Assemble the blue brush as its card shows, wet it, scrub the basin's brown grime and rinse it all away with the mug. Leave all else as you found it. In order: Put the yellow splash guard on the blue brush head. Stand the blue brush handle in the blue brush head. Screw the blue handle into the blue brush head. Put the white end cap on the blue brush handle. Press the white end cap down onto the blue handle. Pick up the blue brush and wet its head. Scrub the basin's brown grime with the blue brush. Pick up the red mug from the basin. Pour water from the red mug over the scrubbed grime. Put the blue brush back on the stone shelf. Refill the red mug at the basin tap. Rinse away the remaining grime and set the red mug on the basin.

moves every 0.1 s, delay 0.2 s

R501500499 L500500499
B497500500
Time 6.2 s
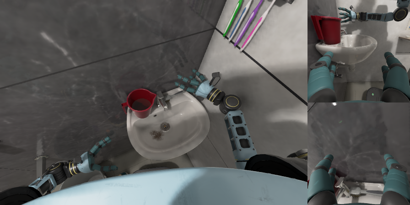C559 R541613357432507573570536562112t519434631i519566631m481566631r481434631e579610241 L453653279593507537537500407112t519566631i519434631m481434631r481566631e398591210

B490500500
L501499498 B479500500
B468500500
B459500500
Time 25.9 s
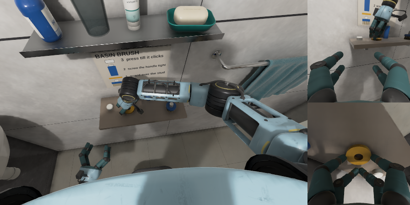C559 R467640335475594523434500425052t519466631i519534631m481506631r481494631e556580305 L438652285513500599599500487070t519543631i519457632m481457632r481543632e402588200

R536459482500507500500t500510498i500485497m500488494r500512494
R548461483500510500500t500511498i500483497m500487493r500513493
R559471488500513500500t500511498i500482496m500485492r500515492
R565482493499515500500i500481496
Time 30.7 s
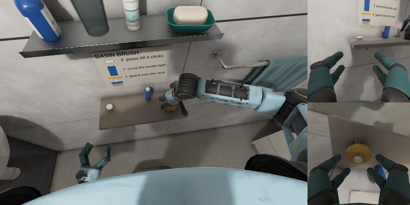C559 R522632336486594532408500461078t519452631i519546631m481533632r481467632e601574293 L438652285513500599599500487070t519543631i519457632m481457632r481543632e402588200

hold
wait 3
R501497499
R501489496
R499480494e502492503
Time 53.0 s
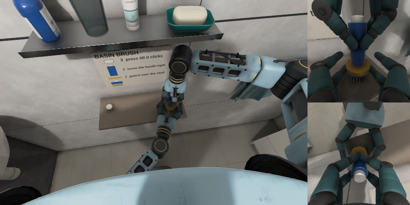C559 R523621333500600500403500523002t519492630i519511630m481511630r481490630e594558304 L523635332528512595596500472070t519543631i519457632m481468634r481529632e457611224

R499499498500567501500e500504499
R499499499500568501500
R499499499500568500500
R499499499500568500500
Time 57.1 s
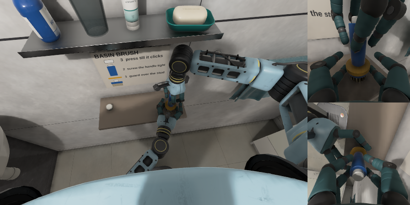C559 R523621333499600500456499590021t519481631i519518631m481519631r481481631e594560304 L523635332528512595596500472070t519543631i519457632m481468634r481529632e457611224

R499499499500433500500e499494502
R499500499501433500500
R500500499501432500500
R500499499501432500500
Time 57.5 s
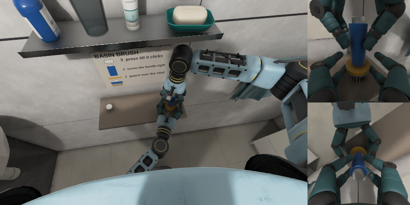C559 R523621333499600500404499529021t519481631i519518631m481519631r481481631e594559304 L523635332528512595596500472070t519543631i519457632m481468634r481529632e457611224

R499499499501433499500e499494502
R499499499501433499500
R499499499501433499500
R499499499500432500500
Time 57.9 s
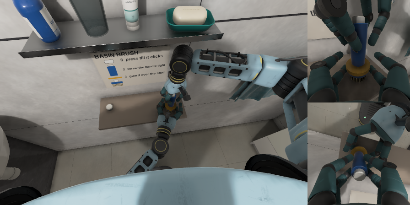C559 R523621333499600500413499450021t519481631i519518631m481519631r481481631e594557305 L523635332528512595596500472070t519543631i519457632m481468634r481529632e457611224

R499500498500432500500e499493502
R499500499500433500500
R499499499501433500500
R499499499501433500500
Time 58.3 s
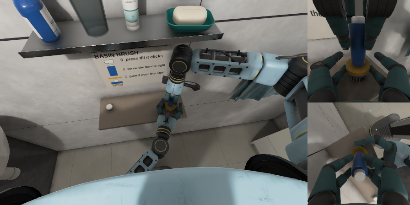C559 R523621333499600500477500403021t519481631i519518631m481519631r481481631e594555305 L523635332528512595596500472070t519543631i519457632m481468634r481529632e457611224

R499499499501435500500
R499499499501441500500
R499499499501453500500e499496501
R499499498501472500500
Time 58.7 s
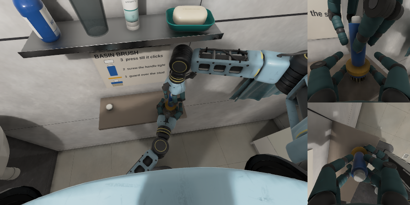C559 R523621333499600500555500416021t519481631i519518631m481519631r481481631e594554306 L523635332528512595596500472070t519543631i519457632m481468634r481529632e457611224

hold
R500500499
hold
hold
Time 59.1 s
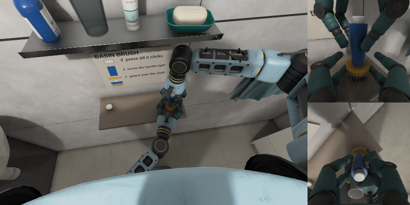C559 R523621333499600500584501446021t519481631i519518631m481519631r481481631e594553306 L523635331528512595596500472070t519543631i519457632m481468634r481529632e457611224

Rt500505500i500496500m500495500r500506500
hold
Rt500505500i500496500m500495500r500506499
Rt500505500i500496500r500506499
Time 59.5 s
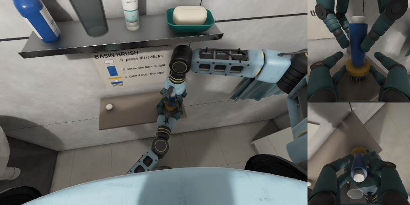C559 R523621333499600500584501446017t519484631i519517631m481517631r481484632e594553306 L523635332528512595596500472070t519543631i519457632m481468634r481529632e457611224

Rt500505500i500496500m500500499r500501499
Rt500505500i500496500
Rt500500499i500495500
Rt500499500i500495500r500501500
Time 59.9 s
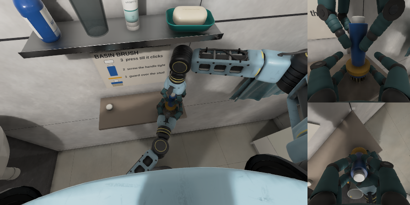C559 R523621333499600500584501446007t519490631i519513631m481516631r481486631e594553306 L523635332528512595596500472070t519543631i519457632m481468634r481529632e457611224

Ri500494500
Ri500494499r500501500
Rt500502499i500496498m500498500r500504499
Rt500507497i500489495m500490497r500512496
Rt500512495i500482491m500484494r500518492
Rt500511495i500482491m500484493r500518492
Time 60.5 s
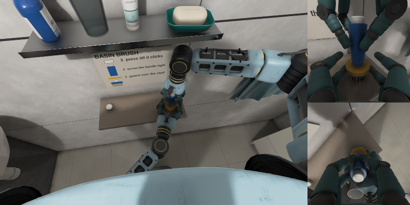C559 R523621333499600501584501446005t519488631i519509632m481516631r481485632e594553306 L523635332528512595596500472070t519543631i519457632m481468634r481529632e457611224

Rt500506497i500487493m500489495r500514494
Rr500513494
R499499498500505500500
R499499499500520500500
R499499499500537500500
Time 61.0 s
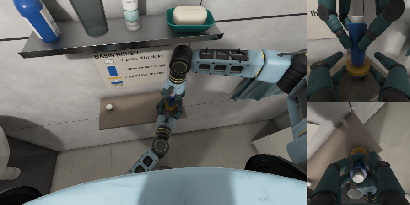C559 R523621333499600500584501446000t519493629i519508631m481513630r481487631e594553306 L523635332528512595596500472070t519543631i519457632m481468634r481529632e457611224

R499499499499552500500
R499499499499561500500t499506497i500486493m500487495r500515493e500501500
R499499499499566500500t499508497i500484492m500485494r500517492
R499499499500567500500t499509496i500483491m500484493r500519491
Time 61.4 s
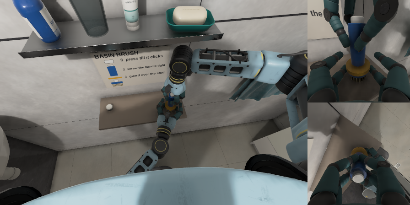C559 R523621333499600500559501419000t519493629i519507630m481513630r481487631e594554305 L523635332528512595596500472070t519543631i519457632m481468634r481529632e457611224

R498499499500567500500
R499499499500567500500
R499499499499568500500i500483491e499503500
R499499499499568500500
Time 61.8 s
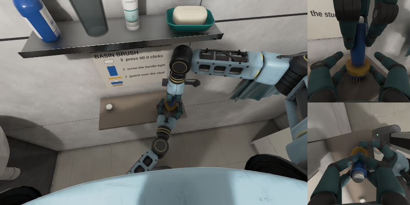C559 R523621333499600500483500401000t519494629i519507630m481513630r481488631e594555305 L523635332528512595596500472070t519543631i519457632m481467634r481529632e457611224

R499499499499568500500
R499499499500567500500
R499499499500567500500
R499499499500567500500e500504499
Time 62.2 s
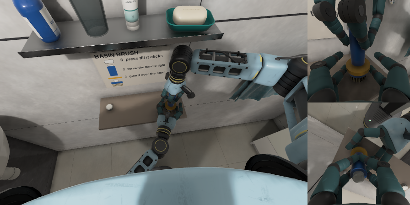C559 R523621333499600500417499445000t519494629i519507630m481513630r481488631e594556305 L523635332528512595596500472070t519543631i519457632m481467634r481529632e457611224

R499499499500568500500
R499499499500568500500
R499499499500568500500
R499499499500567500500e500504499
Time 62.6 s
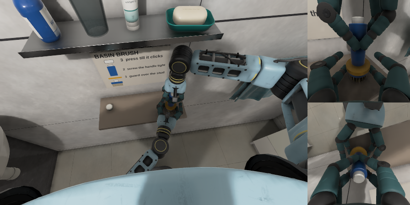C559 R523621333499600500403499523000t519494629i519507630m481513630r481488631e594558304 L523635332528512595596500472070t519543631i519457632m481467634r481529632e457611224

R499499499500567500500
R499499499500567500500
R499499499500568501500
R500499499500568500500e501505498
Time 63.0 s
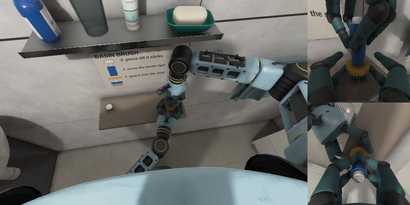C559 R523621333500600500450500586000t519494629i519507630m481513630r481488631e593560304 L523635332528512595596500471070t519543631i519457632m481467634r481529632e457611224

R500498499500567500500
R499498498500565500500
R499499498500559500500
R499499499500547500500
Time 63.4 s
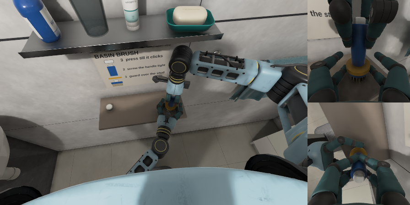C559 R523621333500600500529500596000t519494629i519507630m481513630r481488630e593563303 L523635332528512595596500471070t519543631i519457632m481468634r481529632e457611224

R499498499500528500500
hold
Rt499505498i500487494m500489495r500513494
Rt500504498i500488494m500490496r500512495
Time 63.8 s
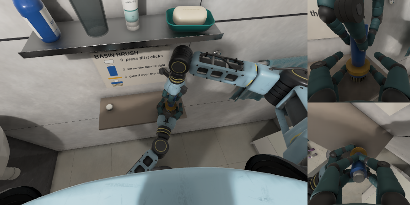C559 R523621333499600500577501563000t519494629i519507630m481513630r481488630e593565303 L523635331528512595596500471070t519543631i519457632m481468634r481529632e457611224

hold
Ri500489495m500490496r500512495
Rt499499500i500497497m500495498r500506497
Rt499492502i500507500m500502501r500498500
Rt499489502i500511501m500505501r500495500
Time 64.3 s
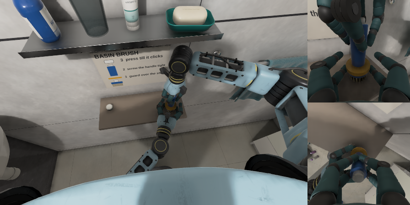C559 R523621333499600500579501561000t519493629i519507630m481513630r481487631e593565303 L523635331528512595596500471070t519543631i519457632m481468634r481529632e457611224

Rt499489501i500512501m500506501r500495500
Ri500510501r500495501
Rt500498500i500504500m500502500r500498500
Ri500501500
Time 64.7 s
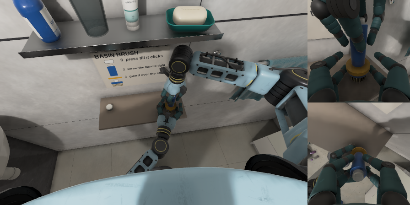C559 R523621333499600500579501561020t518482631i519517631m481518631r481482631e593565303 L523635332528512595596500472070t519543631i519457632m481468634r481529632e457611224

Rt500501500i500498500
hold
R499500499501494500500i500499500
R499500499501480500500e502495501
R499500499501463500500
R499499499500448500500
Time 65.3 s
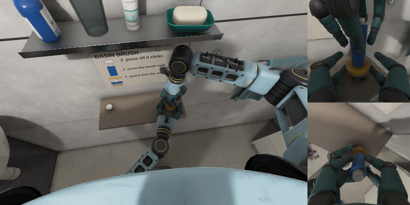C559 R523621333499600500578501563021t518481631i519519631m481519631r481481631e593565303 L523635332528512595596500472070t519543631i519457632m481468634r481529632e457611224

R500499499500439500500
R500499499500435500500
R499499499501433500500e501492502
R499499499501433500500
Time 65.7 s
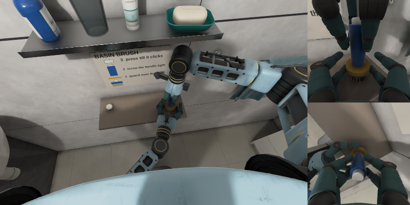C559 R523621333499600500534500594021t518481631i519519631m481519631r481481631e594563303 L523635332528512595596500472070t519543631i519457632m481468634r481529632e457611224

R499500499501432499500
R499499499501432499500
R499500499500433499500e498493503
R499499499500433500500
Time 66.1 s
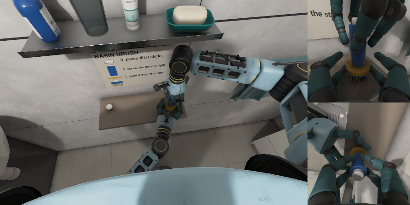C559 R523621333499600500455499589021t518481631i519519631m481519631r481481631e594560304 L523635332528512595596500472070t519543631i519457632m481468634r481529632e457611224

R499499499500433500500
R500499499500432500500
R500499499501433500500
R499499499501433500500e499493502
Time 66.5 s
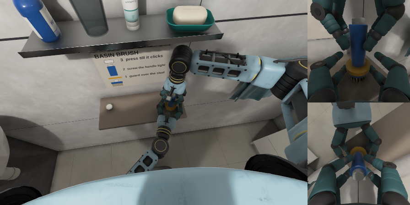C559 R523621333499600500404499529021t518481631i519519631m481519631r481481631e594558304 L523635332528512595596500472070t519543631i519457632m481468634r481529632e457611224

R499500498501433500500
R499500499501432499500
R499499499501432499500
R499499499500433499500
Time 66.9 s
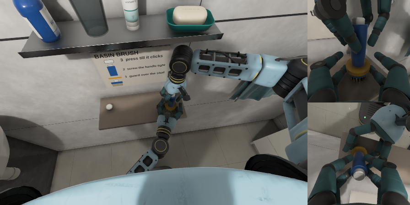C559 R523621333499600500413499450021t518481631i519519631m481519631r481481631e594557305 L523635332528512595596500472070t519543631i519457632m481468634r481529632e457611224

R499499499500433500500e499493502
R499500499500433500500
R499499499501432500500
R499499498501433500500
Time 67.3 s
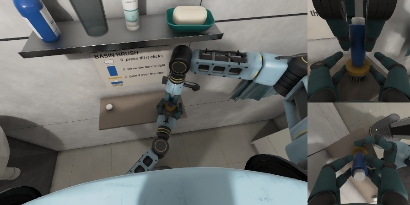C559 R523621333499600500477500403021t518481631i519519631m481519631r481481631e593555305 L523635332528512595596500472070t519543631i519457632m481468634r481529632e457611224

R499499499501435500500
R499499499501442500500
R499499499500453500500e500495501
R499499499500472500500
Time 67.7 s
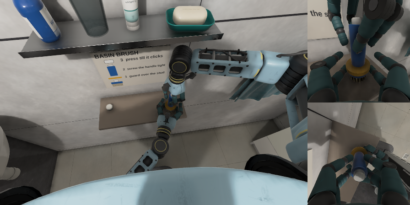C559 R523621333499600500555500416021t518481631i519519631m481519631r481481631e593554306 L523635332528512595596500472070t519543631i519457632m481468634r481529632e457611224

hold
hold
hold
hold
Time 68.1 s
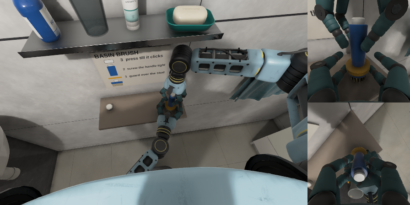C559 R523621333499600500584501446021t518481631i519519631m481519631r481481631e593552306 L523635332528512595596500472070t519543631i519457632m481468634r481529632e457611224

Rt500505500i500495500m500495500r500504500
hold
Rt500505500i500495500m500495500r500504500
Rt500505500i500495500m500498500r500504500
Rt500505500i500495500m500501500r500504500
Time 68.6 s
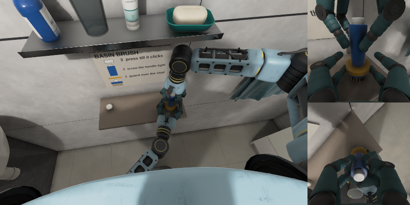C559 R523621333499600500584501446013t518485631i519515631m481516631r481484631e593552306 L523635332528512595596500472070t519543631i519457632m481468634r481529632e457611224

Rt500503500i500494500r500505500
Rt500499500i500494500r500499500
Ri500493499
Rt500502499i500495498m500497499r500503499
Rt500508497i500489495m500490496r500512496
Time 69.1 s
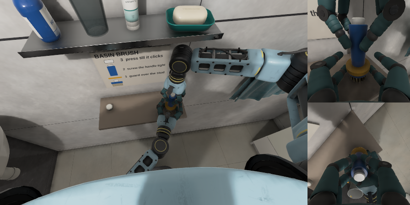C559 R523621333499600500584501446007t518489631i519511632m481517631r481486632e593552306 L523635332528512595596500472070t519543631i519457632m481468634r481529632e457611224

R499500499t500511496i500485492m500485494r500517494
hold
hold
Rr500514494
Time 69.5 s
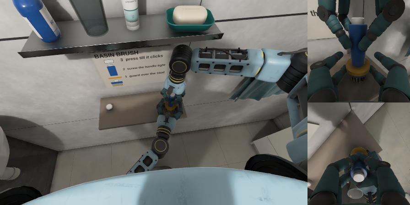C559 R523621333499600500584501446001t519491630i519509631m481514630r481488631e593552306 L523634332528512595596500472070t519543631i519457632m481468634r481529632e457611224

R499499499500505500500
R499499499500520500500
R499499499500537500500
R500500499500552500500
R500500498500561499500t500507497i500485493m500486494r500516493
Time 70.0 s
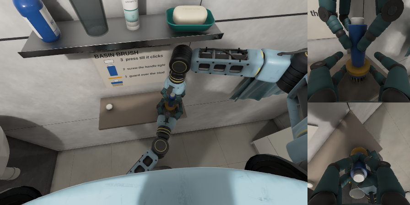C559 R523621333499600500580501439000t519492630i519508631m481514630r481488631e593553306 L523634332528512595596500472070t519543631i519457632m481468634r481529632e457611224

R499499498500566499500t500509496i500483491m500484493r500518492e500501500
R499499499500567500500t500510495i500481490m500482492r500519491
R499499499500567500500
R499499499499567500500t499508496
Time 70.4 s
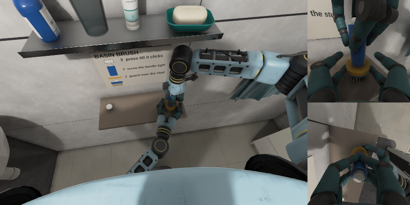C559 R523621333499600500524500403000t519493630i519507631m481513630r481488631e594554305 L523634332528512595596500472070t519543631i519457632m481468634r481529632e457611224

R499499499499568500500
R499499499499568500500e499503500
R499499499500568500500
R499499499500567500500
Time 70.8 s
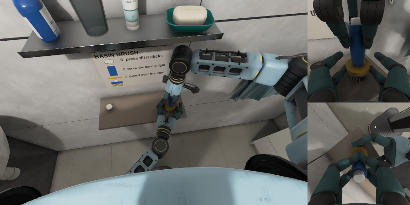C559 R523621333499600500446500416000t519494629i519507631m481513630r481488631e594556305 L523635332528512595596500472070t519543631i519457632m481468634r481529632e457611224

R499499499500567500500
R499499499499567500500
R499499499499568500500
R499499499500568500500e500504499
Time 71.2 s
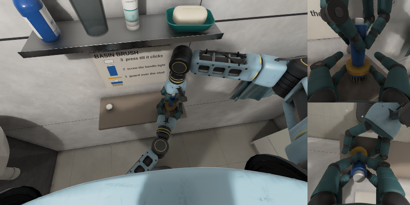C559 R523621333499600500402500482000t519494629i519507630m481513630r481488631e594557305 L523634332528512595596500471070t519543631i519457632m481468634r481529632e457611224

R499499499500567500500
R499499499500567500500
R499499499500567500500
R499499499500568500500e500504499
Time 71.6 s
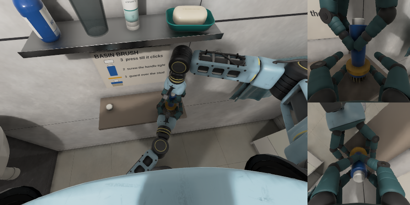C559 R523621333500600500420500560000t519494629i519507630m481513630r481488631e594559304 L523634332528512595596500471070t519543631i519457632m481468634r481529632e457611224

R499499499500568501500
R499499499500568501500
R499499499500567500500
R499499499500565500500
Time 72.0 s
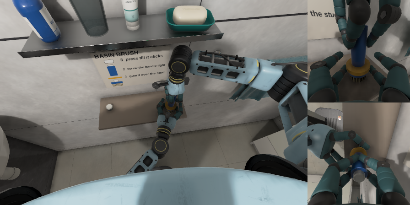C559 R523621333500600500489500599000t519494629i519507631m481513630r481488631e593561304 L523634332528512595596500471070t519543631i519457632m481468634r481529632e457611224

R499499499500558500500e499504499
R499499499500546500500
R499499499501528500500
R499499499501513500500
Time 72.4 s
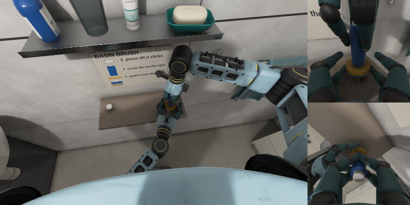C559 R523621333499600499562501579000t519494629i519507631m481513630r481488631e593564303 L523634332528512595596500471070t519543631i519457632m481468634r481529632e457611224

Rt499505498i500487494m500488495r500514494
Rt499504498i500488494m500489495
hold
Rt499504498i500489494m500489496r500513494
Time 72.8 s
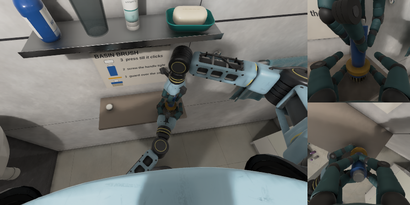C559 R523622333499600500579500561000t519494629i519507631m481513630r481488631e593564303 L523635332528512595596500471070t519543631i519457632m481468634r481529632e457611224

Rt499499500i500496497m500495498r500506497
Rt499492501i500506499m500502500r500498499
Rt499489502i500511501m500505501r500494500
Rt499488502i500512501m500506501r500494501
Rt500491501i500510501m500505501r500494501
Rt500497500i500504500m500502500r500497500
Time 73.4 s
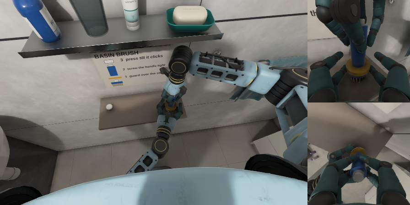C559 R523622333499600500579500561008t519487630i519511630m481515630r481485630e593564303 L523635332528512595596500472070t519543631i519457632m481468634r481529632e457611224

Rt500501500i500501500r500499500
Ri500499500r500501500
hold
R499499498500494500500i500499500
R499499498500479500500
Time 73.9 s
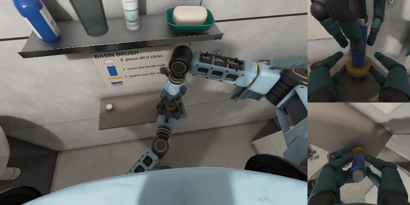C559 R523622333499600500579500561022t518481631i519519631m481519631r481481631e593564303 L523635332528512595596500472070t519543631i519457632m481468634r481529632e457611224

R499499499500463500500
R500499499500448500500
R500500499501439500500e501492502
R499500499501434500500
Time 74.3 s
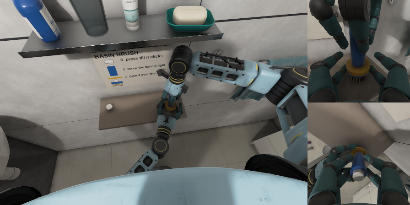C559 R523621333499600500559500581021t518481631i519519631m481519631r481481631e593564303 L523635332528512595596500472070t519543631i519457632m481468634r481529632e457611224

R499499499501433500500
R499499499500433499500
R499499499500433500500
R499500499500433500500e500493502
